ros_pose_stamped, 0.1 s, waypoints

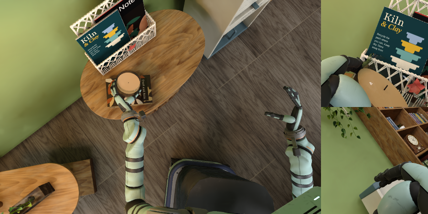R 506 -93 280, 43 90 9, 82 -43 38, 81, tips 13 -10 103, 18 89 104, 3 90 105. L 536 427 118, 91 -22 -36, -27 -96 -9, 81, tips 10 8 103, 17 -94 100, 3 -94 103. Camera 351 281 1047, 12 1 -99, 11 -99 0
right_pose: {position: {x: 0.5057, y: -0.0926, z: 0.2799}, orientation: {x: -0.489, y: -0.465, z: -0.689, w: 0.264}}
right_gripper: {position: 0.0806}
right_thumb: {thumb_x: 0.0126, thumb_y: -0.0103, thumb_z: 0.1033}
right_index: {index_x: 0.0178, index_y: 0.0890, index_z: 0.1043}
right_middle: {middle_x: 0.0034, middle_y: 0.0896, middle_z: 0.1053}
left_pose: {position: {x: 0.5356, y: 0.4273, z: 0.1180}, orientation: {x: 0.814, y: -0.137, z: 0.563, w: 0.037}}
left_gripper: {position: 0.0806}
left_thumb: {thumb_x: 0.0104, thumb_y: 0.0084, thumb_z: 0.1033}
left_index: {index_x: 0.0175, index_y: -0.0936, index_z: 0.1004}
left_middle: {middle_x: 0.0032, middle_y: -0.0941, middle_z: 0.1027}

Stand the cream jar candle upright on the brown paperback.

right_pose: {position: {x: 0.5057, y: -0.0931, z: 0.2796}, orientation: {x: -0.489, y: -0.464, z: -0.689, w: 0.264}}
left_pose: {position: {x: 0.5250, y: 0.4312, z: 0.1030}, orientation: {x: 0.769, y: -0.100, z: 0.627, w: 0.081}}
left_gripper: {position: 0.0745}
left_thumb: {thumb_x: 0.0143, thumb_y: -0.0306, thumb_z: 0.1032}
left_index: {index_x: 0.0166, index_y: -0.0697, index_z: 0.1047}
left_middle: {middle_x: 0.0036, middle_y: -0.0751, middle_z: 0.1047}
